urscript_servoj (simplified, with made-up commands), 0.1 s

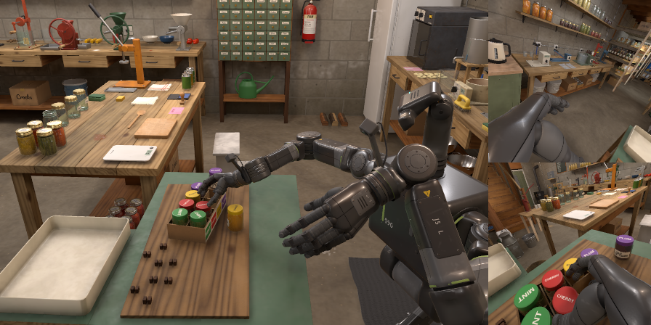R joints 27 80 -25 119 27 -79 138, 496 -492 129, 71 6 -71, 9 -100 0, 68, tips 15 5 125, 24 88 125, 7 88 125, -10 39 64, -21 39 58. L joints 96 41 -37 119 54 -109 113, 483 171 446, 57 -57 -59, -73 -68 -5, 96, tips 15 12 123, 21 -106 124, 4 -106 125, -13 -107 122, -28 -104 102. Torso joints 261. Base. Camera 789 739 871, -30 -85 -43, -94 33 0
right: servoj([0.4651, 1.3958, -0.4355, 2.0685, 0.4643, -1.3715, 2.4006])
right: rq_move(75)
right: set_thumb([0.015, 0.005, 0.125])
right: set_index([0.024, 0.088, 0.125])
right: set_middle([0.007, 0.088, 0.125])
right: set_ring([-0.010, 0.039, 0.064])
right: set_little([-0.021, 0.039, 0.058])
left: servoj([1.6742, 0.7070, -0.6434, 2.0719, 0.9426, -1.8976, 1.9687])
left: rq_move(0)
left: set_thumb([0.015, 0.012, 0.123])
left: set_index([0.021, -0.106, 0.124])
left: set_middle([0.004, -0.106, 0.125])
left: set_ring([-0.013, -0.107, 0.122])
left: set_little([-0.028, -0.104, 0.102])
set_torso([0.261])
set_base([0.000, 0.000, 0.0000])

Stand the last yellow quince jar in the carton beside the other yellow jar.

right: servoj([0.4366, 1.6629, -0.5055, 2.1263, 0.5928, -1.1037, 2.4594])
right: rq_move(74)
right: set_middle([0.006, 0.088, 0.125])
right: set_little([-0.021, 0.039, 0.059])
left: servoj([1.6715, 0.7082, -0.6433, 2.0735, 0.9422, -1.8965, 1.9692])
set_base([0.000, 0.000, 0.0001])
